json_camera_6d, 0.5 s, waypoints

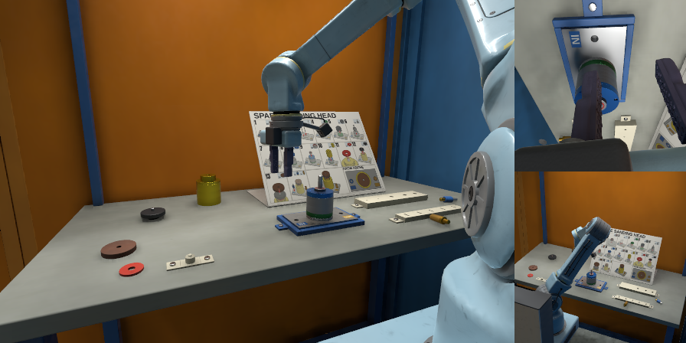R 63 -2 565, 2 98 19, -49 -15 86, 41. Camera 229, -1 -98 -18
{"arm": {"position": [0.063, -0.002, 0.565], "rotation": [-0.869, 0.112, -0.482, -0.494, -0.154, 0.855], "gripper": 0.041}}

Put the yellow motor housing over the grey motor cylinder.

{"arm": {"position": [-0.078, -0.019, 0.694], "rotation": [-0.900, 0.095, -0.425, -0.435, -0.159, 0.886], "gripper": 0.058}}
